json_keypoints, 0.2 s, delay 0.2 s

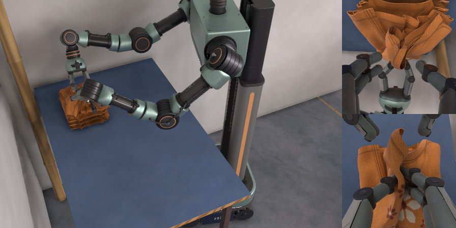R 638 -2 131, -12 51 -85, 96 28 4, 0, tips 0 -5 146, 12 6 148, -12 5 147. L 619 67 160, 21 -71 -67, 96 28 0, 53, tips 0 36 145, 12 -34 147, -12 -34 147. Base. Camera 437 1337 1201, -11 -72 -68, -99 15 0
{"right": {"points": [651.8, -63.6, 233.5, 628.2, -5.0, 131.0, 647.4, 0.6, 131.8], "thumb": [0.0, -5.2, 146.3], "index": [11.5, 6.0, 147.7], "middle": [-11.5, 4.5, 147.2]}, "left": {"points": [593.5, 151.7, 241.2, 653.7, 77.1, 160.3, 583.6, 56.4, 160.3], "thumb": [0.0, 35.8, 145.5], "index": [11.5, -34.3, 146.8], "middle": [-11.5, -34.4, 146.9]}, "base": [0.0, 0.0, 0.000]}

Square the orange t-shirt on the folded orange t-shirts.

{"right": {"points": [655.6, -72.2, 237.7, 629.4, -7.6, 139.5, 648.8, -1.9, 140.2], "thumb": [0.0, 25.8, 125.6], "index": [11.5, -19.7, 133.3], "middle": [-11.5, -19.8, 133.4]}, "left": {"points": [581.6, 181.5, 236.7, 643.1, 104.9, 158.4, 571.7, 83.7, 158.4], "thumb": [0.0, 36.6, 145.5], "index": [11.5, -35.1, 146.7], "middle": [-11.5, -35.2, 146.8]}}
